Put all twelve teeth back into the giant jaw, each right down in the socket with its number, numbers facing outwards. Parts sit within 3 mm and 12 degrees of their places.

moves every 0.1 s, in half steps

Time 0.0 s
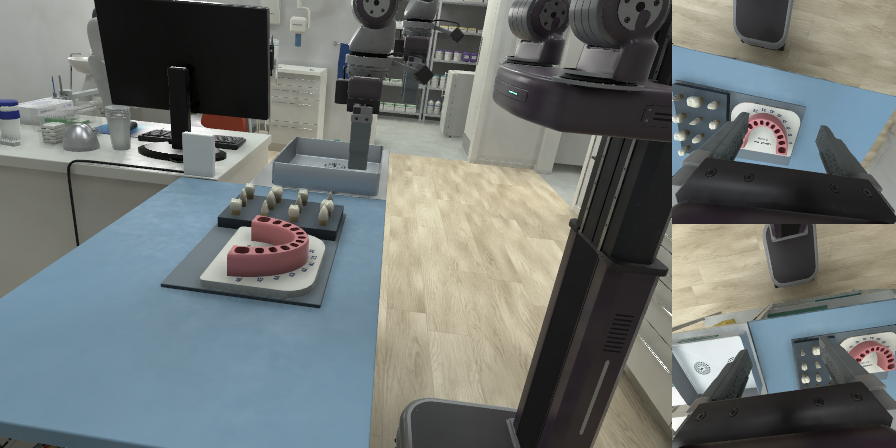C522 R543534526500600500490500401094e578416530 L513549441501600500489500401094e548431441

R502498501 L502498501
B500501503
B501503512
B503505525
B504508537
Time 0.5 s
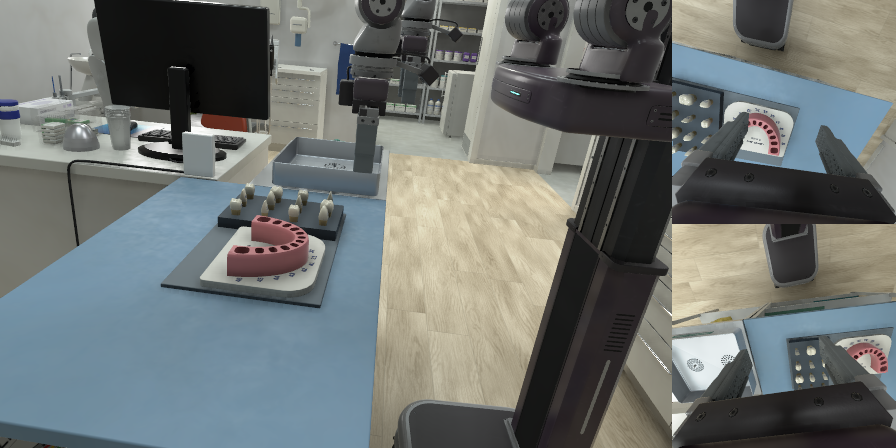C522 R540534521500600500495500400094e576416527 L515549434501600500494500400094e549431437

B504510548
B505512558
B506514565
B506516571
B506516575
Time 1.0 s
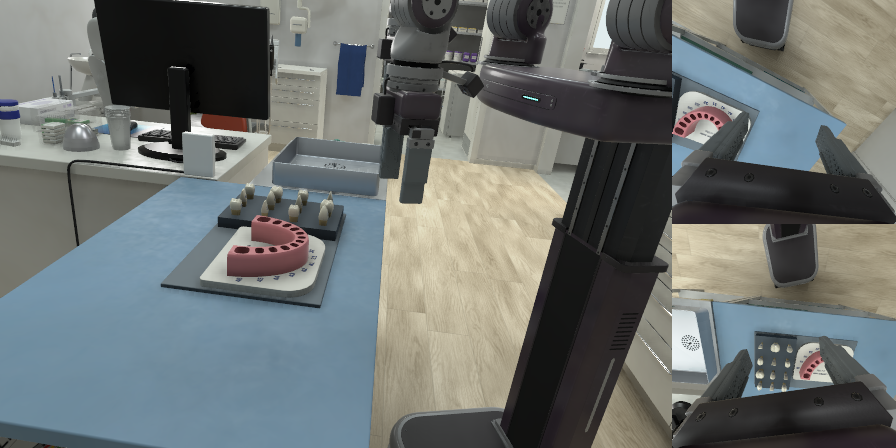C522 R531534493500600500519500402094e565416509 L527549403501600501518500402094e559431415

B507516577
B507517576
B506516574
B506515569
B506513562
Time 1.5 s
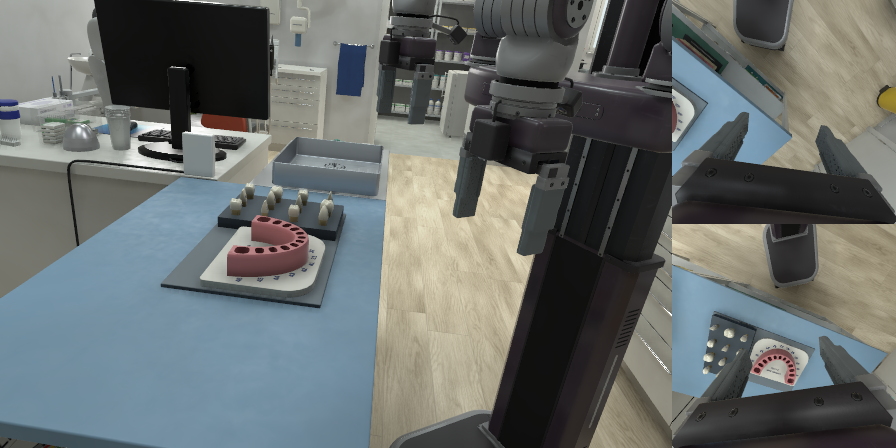C522 R529534459500600500545500411094e557416484 L550549371501600501544501410094e577431391

B505512553
B504509543
B503507532
B502504519
B501502507
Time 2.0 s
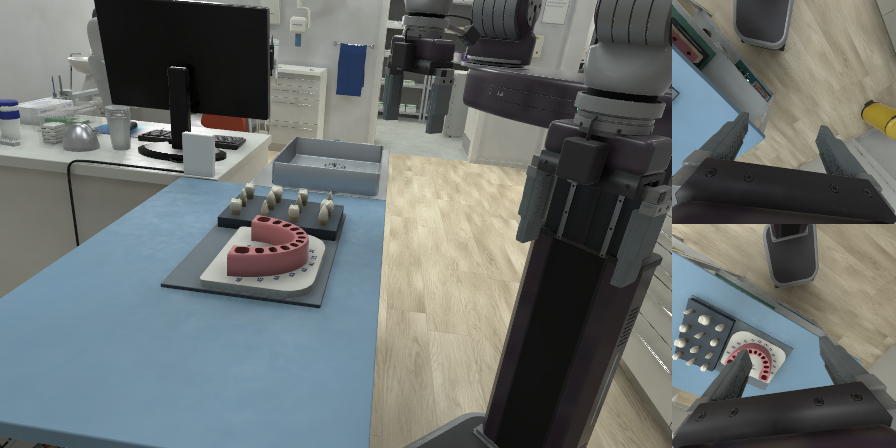C522 R532534444499600500556501417094e556416470 L563549359500600501555501416094e589431381

hold
hold
hold
hold
R501502504500498500495
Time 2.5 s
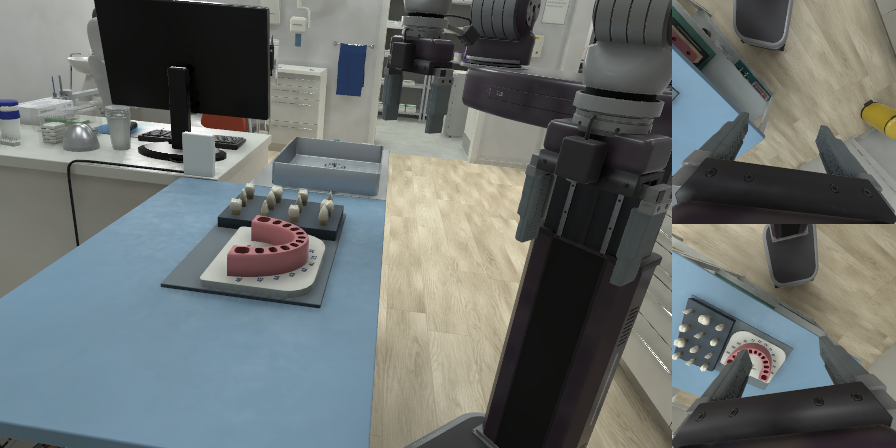C522 R531534444500600500555500417094e556416470 L563549360501600501555500416094e589431381

R493514525500492500500
R483528549500484500491
R472540573500478500500
R467550588500474500492
R465554592500470500500
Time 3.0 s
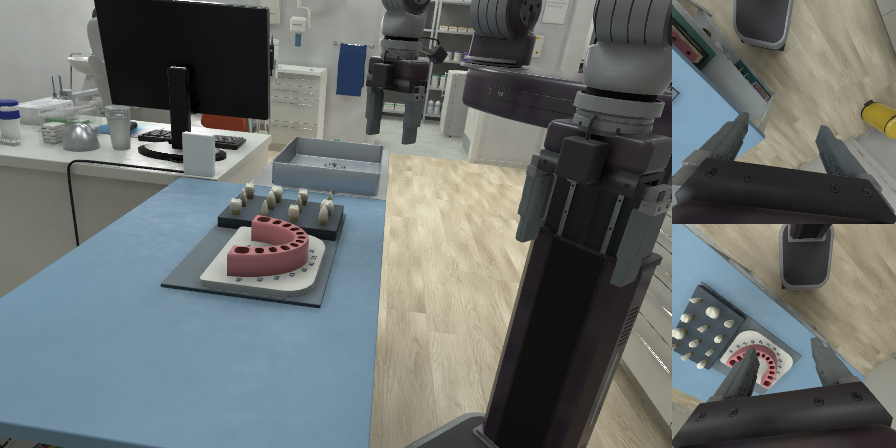C522 R525544461501600499570499429073e546420473 L563549360500600501555500416094e589431381

R465552592501470503492
R465552592501470503500
R465552592501470503492
R465554592501470503500
R465554592501472503492
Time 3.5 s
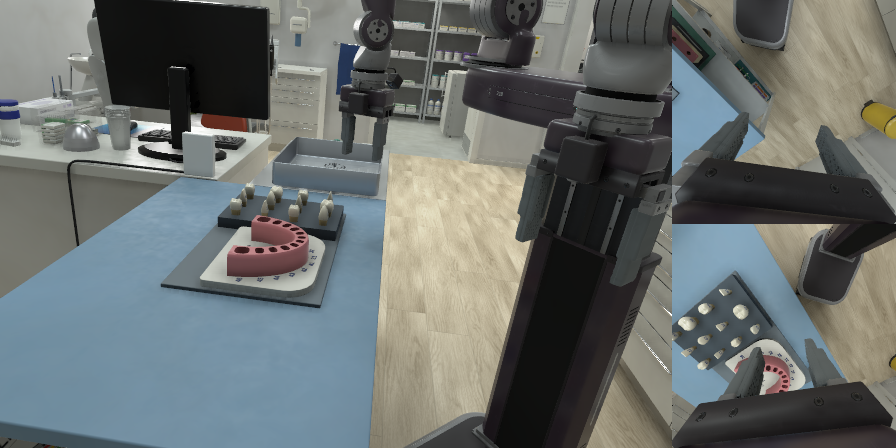C522 R516560485500600500587500451049e528431485 L563549360500600501555500416094e589431381

R463552591500472500500
R461548590500470500493
R460548590501470503500
R460550588501472503494
R464554578501474503500
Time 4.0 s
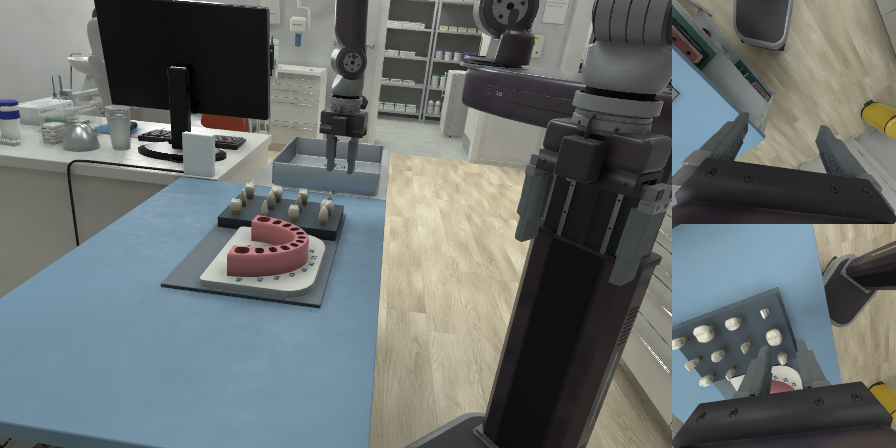C522 R507575509501600499597499476036e515446506 L563549360500600501555500416094e589431381

R468556567501478503500
R475548546502486501500
R484536526502492501500
R492522510
R497508503
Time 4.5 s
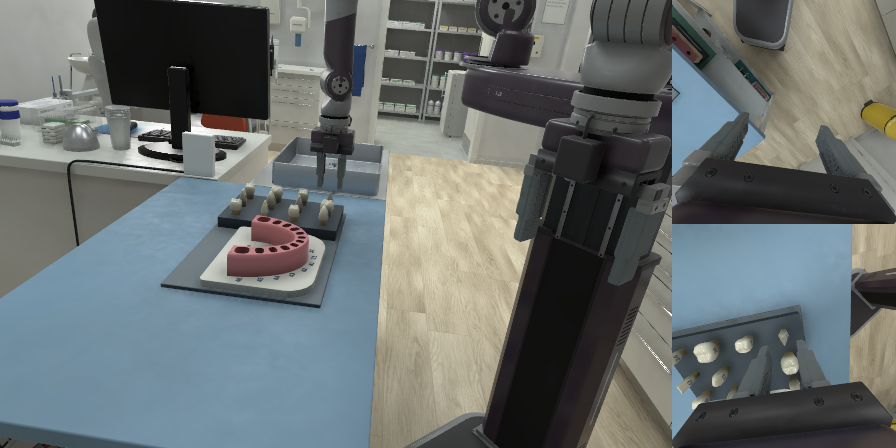C522 R503586517501600499599499485036e511459515 L562549360501600501555500416094e589431381

R499500502
hold
R500498500
hold
hold
hold
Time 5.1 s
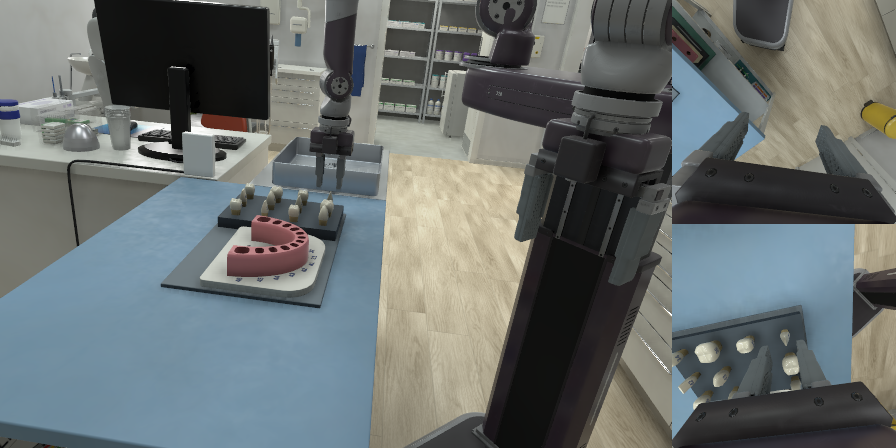C522 R503587518500600500599500485036e511459515 L562549360501600501555500416094e589431381

R504496499
R507496498
hold
hold
hold
R505516504
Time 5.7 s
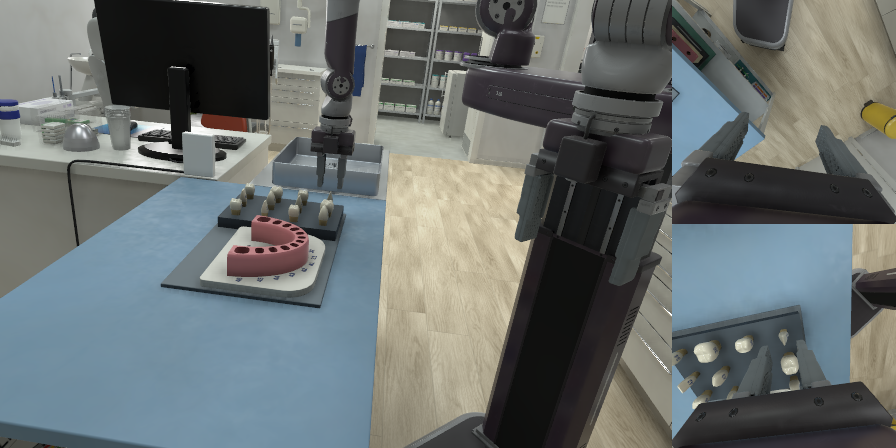C522 R503586517500600500599500485036e512459515 L562549360501600501555500416094e589431381

R508534507
R506538506
R501534503
R500524500
R501514498
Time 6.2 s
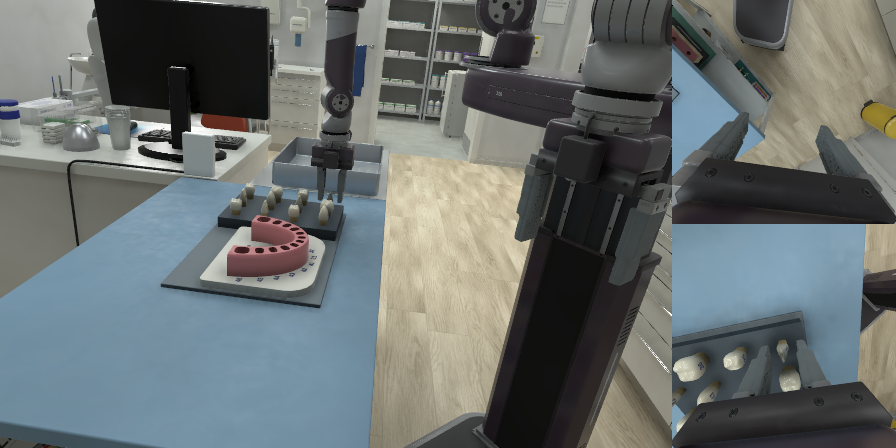C522 R504596518501600500599499485036e512468516 L562549360501600501555500416094e589431381

R503504499
hold
hold
R502498501502500501464
hold
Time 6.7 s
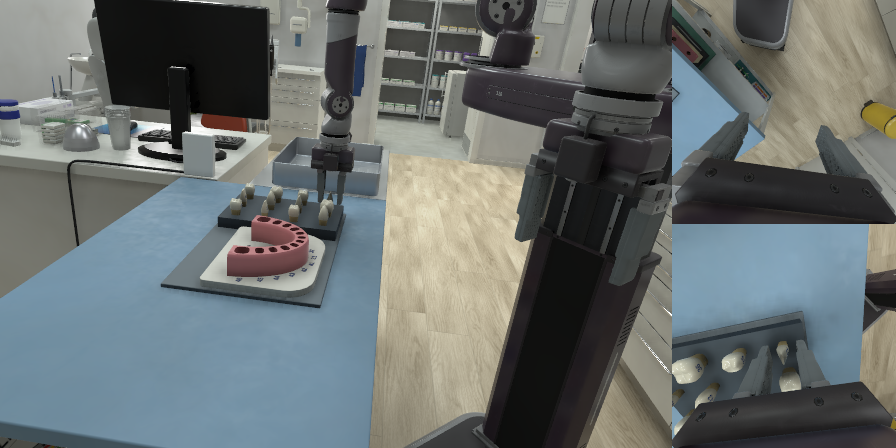C522 R504597518500600500599500485021e513469515 L562549360501600501555500416094e589431381

hold
hold
hold
hold
R503472499
R503444497
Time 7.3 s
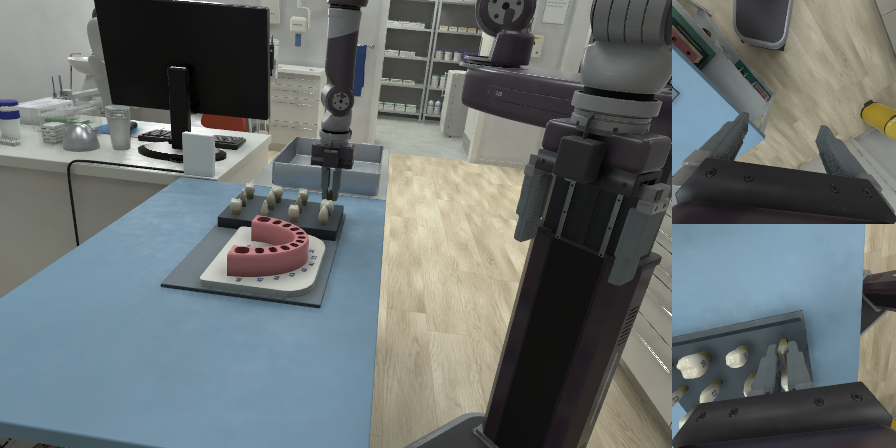C522 R504593518500600501599500485015e514467515 L562549360501600501555500416094e589431381

R501422485498502499500
R501416468498506499500
R493434442500508500500
R489460418500508500500
R485482404498506499500
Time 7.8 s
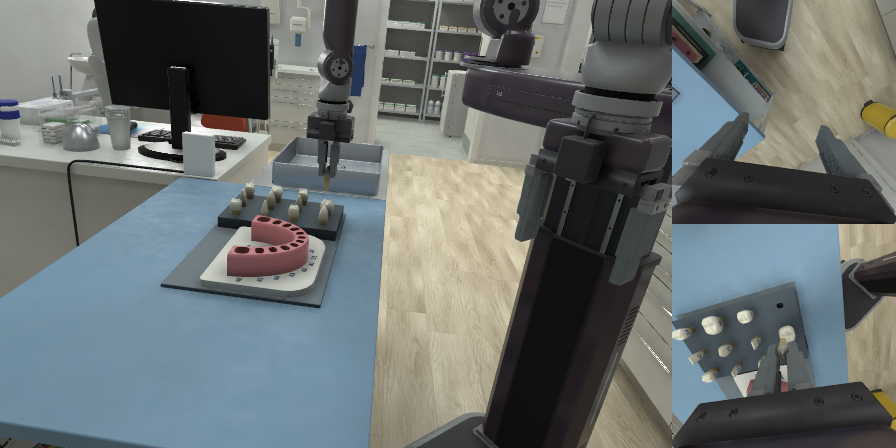C522 R501577507500600501598501480015e512450504 L562549360501600501555500416094e589431381

R485496399498506499500
R487502400498506499500
R487502400497506501500
R489502399497506501500
R488500398498506499500
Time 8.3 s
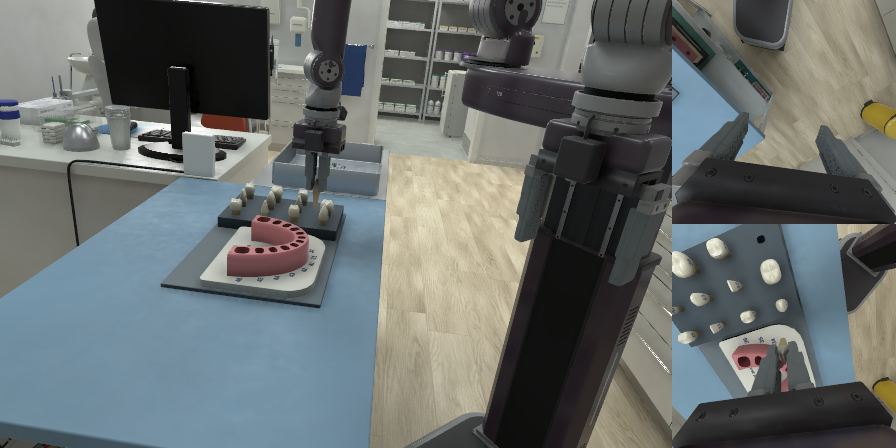C522 R495576477500600501596500473015e509450482 L562549360501600501555500416094e589431381

R483500398498506499500
R481500400497506501500
R482500407497506501500
R485502418498506499500
R490512444
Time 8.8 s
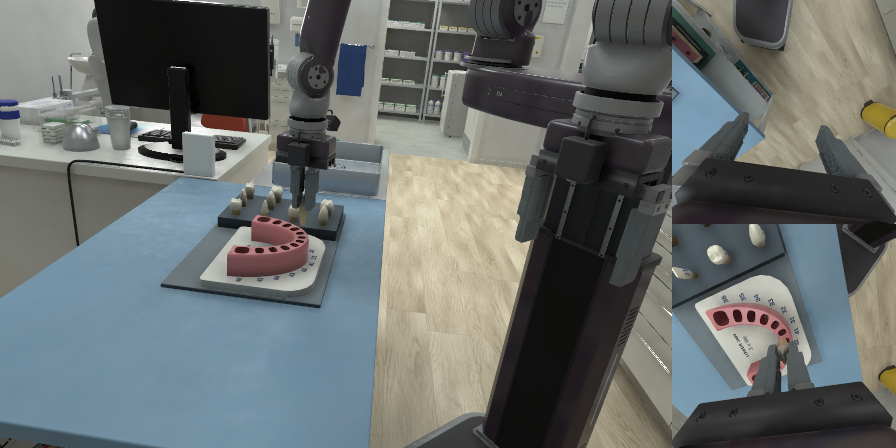C522 R490577455500600501595500468015e513453464 L562549360501600501555500416094e589431381

R496520471
R499516491499502502500
R501508498
R502502501
hold
hold
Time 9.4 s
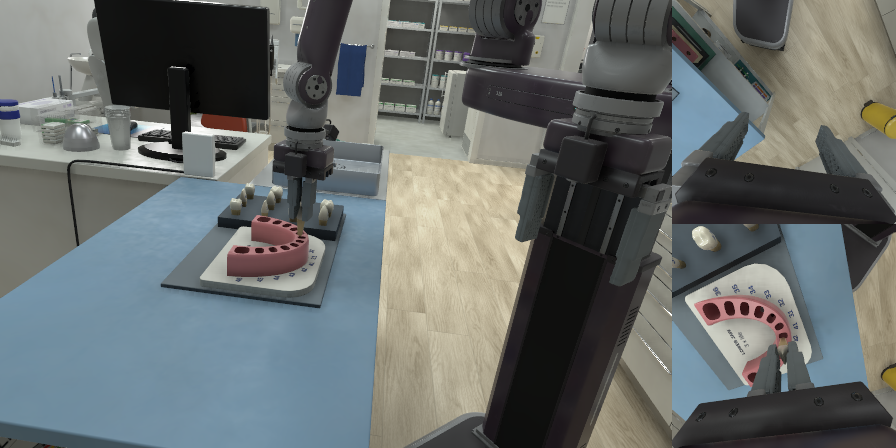C522 R489580451500600500594500467015e512457462 L563549360501600501555500416094e589431381

hold
hold
R501498503
hold
R501498503
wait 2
R502512501
R500524500
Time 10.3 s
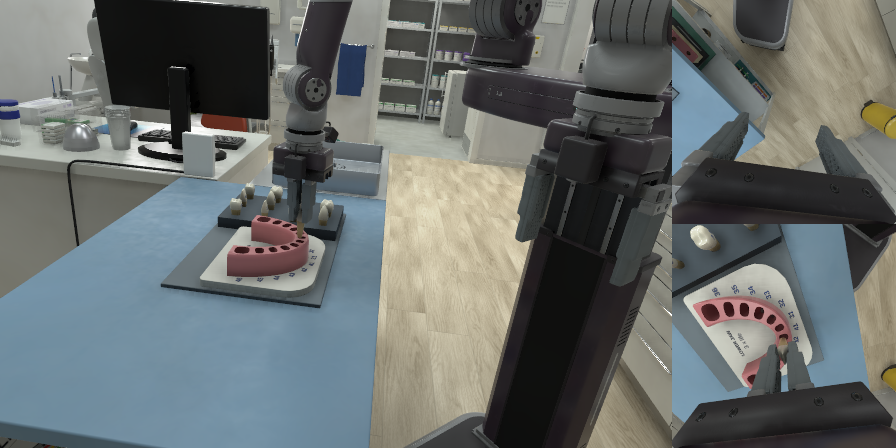C522 R489582451500600501594500467015e512458462 L563549360501600501555500416094e589431381

R500532500
R500534500
R500532500
R502526501
R502518501
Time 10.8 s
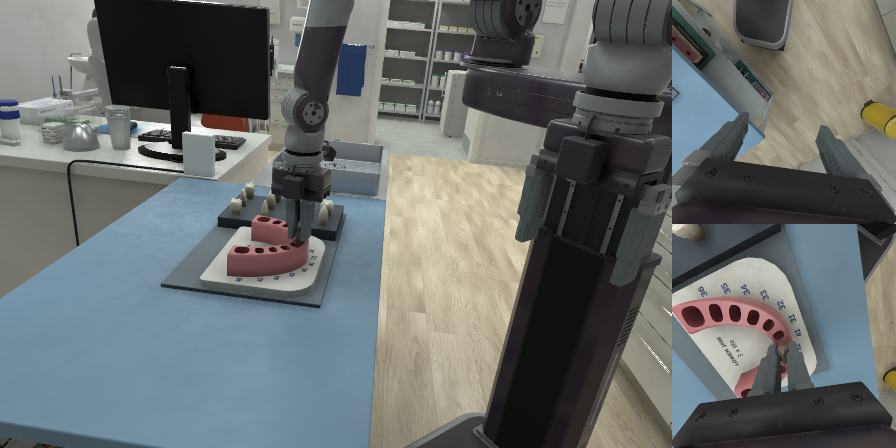C522 R489591451500600501594500467015e510467461 L563549360501600501555500416094e589431381

R499512502
R499506502
hold
hold
R499502502500500500510
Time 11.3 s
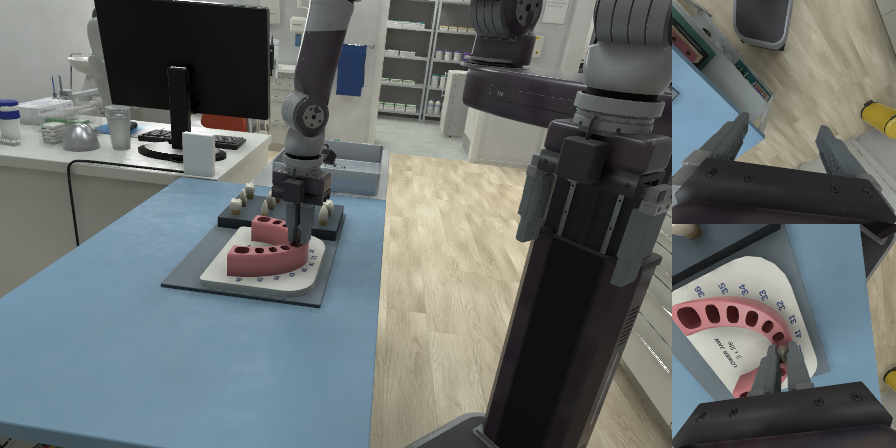C522 R489592451500600500594500467015e510468461 L563549360500600501555500416094e589431381

hold
hold
hold
hold
hold
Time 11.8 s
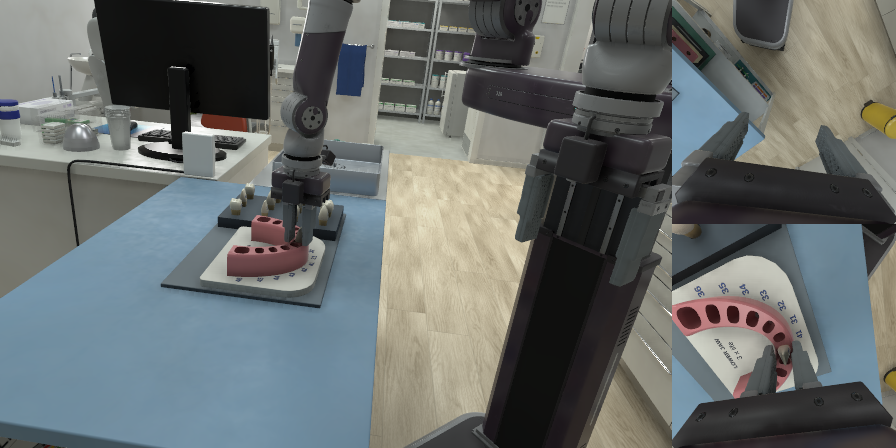C522 R488592451500600500594500467025e510468461 L563549360501600501555500416094e589431381

hold
hold
R502468501
R498442506499498502503
R483442534499494502500
R466460566500492500500
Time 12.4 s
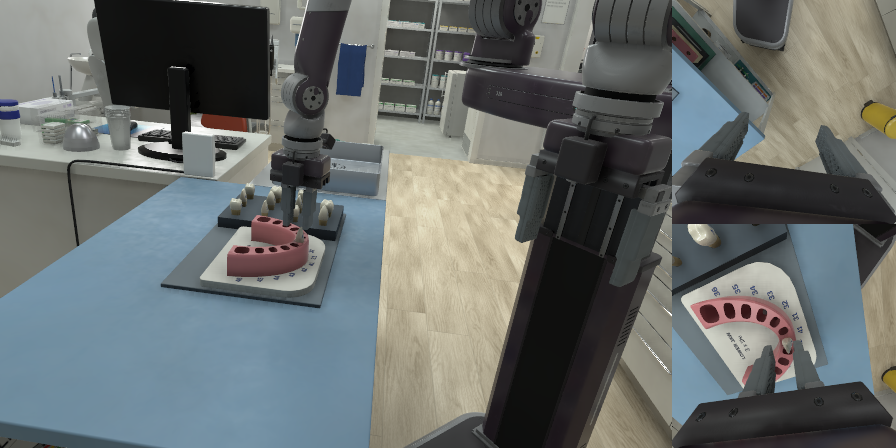C522 R487585452499600500595501468028e510460464 L562549360501600501555500416094e589431381

R451480584501492498500
R446492593501494498503
R444498597500494500500
R445498595500492500500
R447498596502492501500
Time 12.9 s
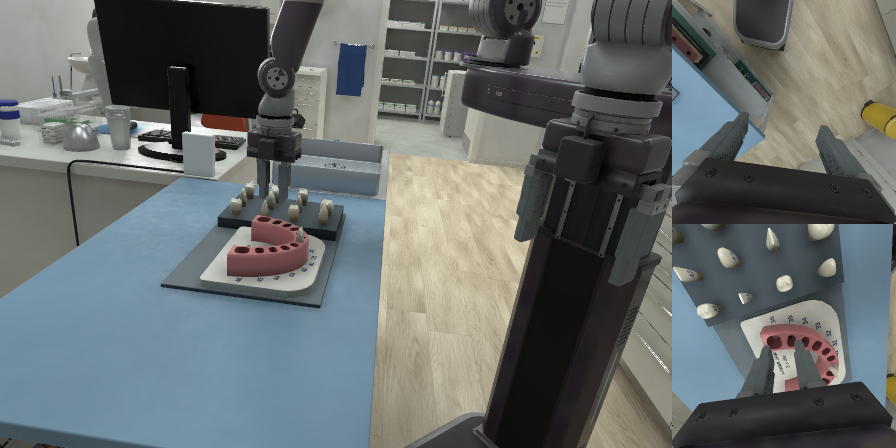C522 R472581478501600499597499476031e504461483 L562549360501600501555500416094e589431381

R447498596501492503503
R445498595501492503500
R445500595502494501500
R446506591502494501500
R452512583501492503500
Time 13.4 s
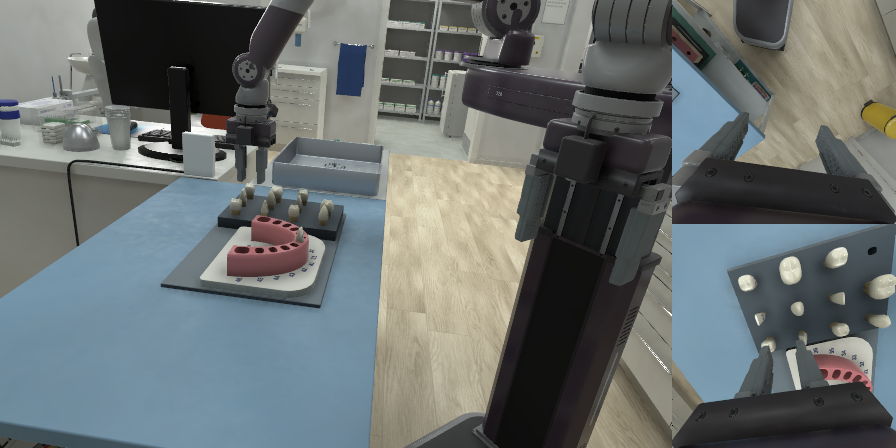C522 R459581502501600500598499481034e501469500 L562549360501600501555500416094e589431381

R468520559501494503500
R484524533502496501503
R493518513
R499510502
R503504499499500502500
